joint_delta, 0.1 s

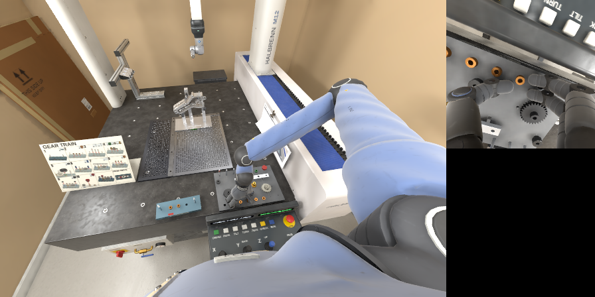R joints 81 43 -126 127 -58 -30 66, 450 -218 10, 0 1 -100, -20 98 1, 24, tips 0 -24 158, 15 22 160, -15 22 160. Torso joints 922. Base. Camera 132 -29 873, 63 -18 -75, -28 -96 0

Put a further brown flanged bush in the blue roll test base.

R500501500500501499500498t500503500i500498500m500498500 B500500500
